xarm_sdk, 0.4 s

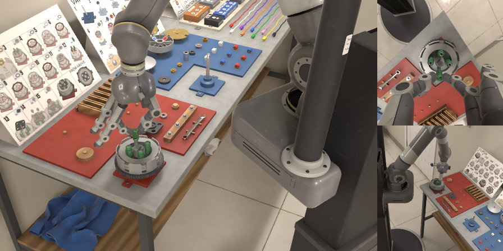R 404 279 131, 0 5 -100, 23 97 5, 10, tips 0 -19 175, 30 104 173, 0 14 177, -30 102 174. Base. Camera -438 689 862, 65 -45 -61, -57 -82 1
arm.set_servo_cartesian([403.5, 279.0, 131.3, 177.2, -0.8, 167.0])
arm.set_gripper_position(59)
arm.move_thumb(0.0, -19.5, 174.9)
arm.move_index(30.3, 103.9, 172.9)
arm.move_middle(0.0, 14.3, 177.1)
arm.move_ring(-30.3, 102.0, 174.0)
base.move(0.0, 0.0, 0.0)

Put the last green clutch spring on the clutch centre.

arm.set_servo_cartesian([403.2, 279.3, 121.4, 177.2, -0.8, 167.0])
arm.set_gripper_position(0)
arm.move_thumb(0.0, -2.4, 167.7)
arm.move_index(30.3, 109.2, 169.6)
arm.move_middle(0.0, -11.0, 163.9)
arm.move_ring(-30.3, 107.9, 169.6)
